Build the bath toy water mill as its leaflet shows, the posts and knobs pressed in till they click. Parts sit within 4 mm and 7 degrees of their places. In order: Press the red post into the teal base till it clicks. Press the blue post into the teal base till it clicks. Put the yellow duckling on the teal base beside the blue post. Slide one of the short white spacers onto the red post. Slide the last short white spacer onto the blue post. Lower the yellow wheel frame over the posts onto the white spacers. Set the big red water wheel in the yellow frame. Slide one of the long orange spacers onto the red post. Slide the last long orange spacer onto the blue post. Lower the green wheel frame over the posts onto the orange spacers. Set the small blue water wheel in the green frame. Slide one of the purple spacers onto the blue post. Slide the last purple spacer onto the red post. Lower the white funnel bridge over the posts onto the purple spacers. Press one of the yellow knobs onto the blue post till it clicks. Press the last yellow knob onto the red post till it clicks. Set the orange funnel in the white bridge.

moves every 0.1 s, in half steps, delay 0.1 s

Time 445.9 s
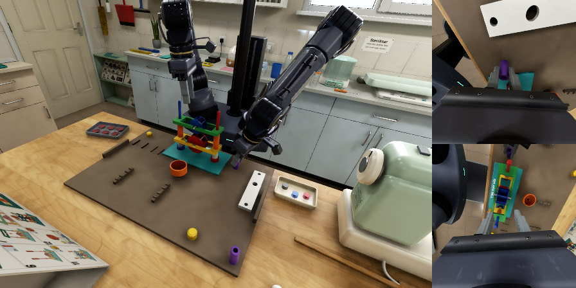C534 R482562404513599499490500401046e463492482 L526613390476595520436500423019e587504412

R454480509500462507500 L498410503
R454482509499462509500 L494394510
R454482509497464508500 L482392524
R454482509497464508500 L472398541
R454486509499462506500 L461408558
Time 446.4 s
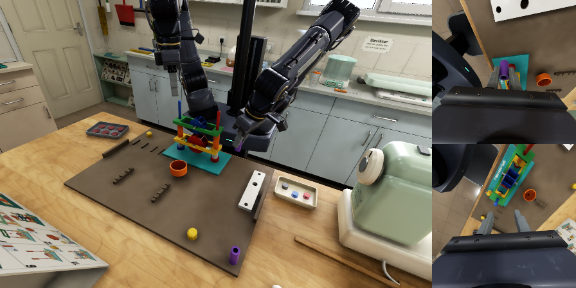C534 R470557406506600501524500403046e460492483 L525591392476595519436499423019e591497426

R455494508499462506500 L453418568
R455504508497462508500 L449426572
R454512507496462507500 L442426570
R455522508496462507500 L433430559
R456530506494462506500 L421434548
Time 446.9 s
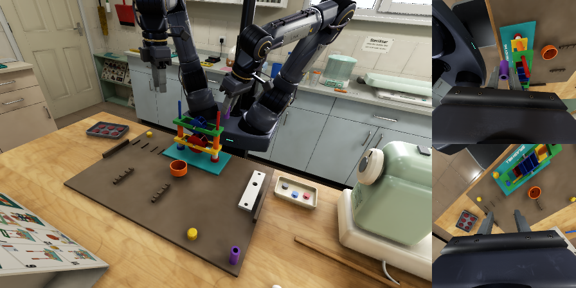C534 R458556408500600500556500417046e457493486 L512569408477595519436499423019e592494435

R456538506494462506500 L409440533
R456540506494464506500 L401446516
R455540508494462506500 L396452501
R456540506494462506500 L398460493
R456540506492462505500 L411474492
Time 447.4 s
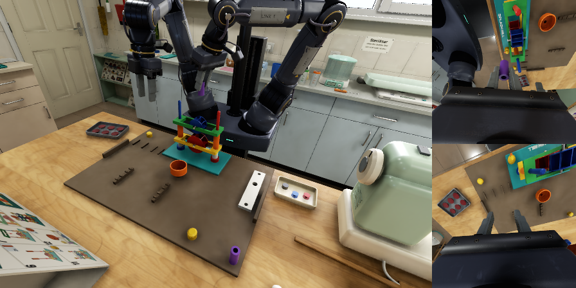C534 R446566409496600495581500441046e454493489 L488554414477595520436500423019e578496423

R456540506493462503500 L429490493
R458540507493462503500 L457510497
R461540506493464503500 L484524499
R461538506493464503500 L498520499
R464536506493466503500 L503508499
